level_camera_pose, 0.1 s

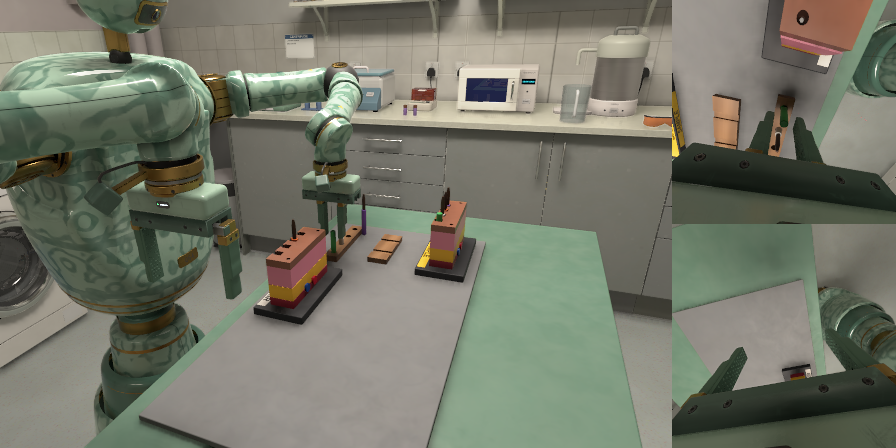R -188 281 505, 0 100 0, -92 0 39, 110. L -20 396 898, 0 100 1, -92 0 39, 28. Base. Camera 468, -1 39 92, 100 3 0
R453570376500600500408500539110 L495599475500600501408500539028 B500500500

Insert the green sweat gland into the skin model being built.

L495599475500600501408500539007
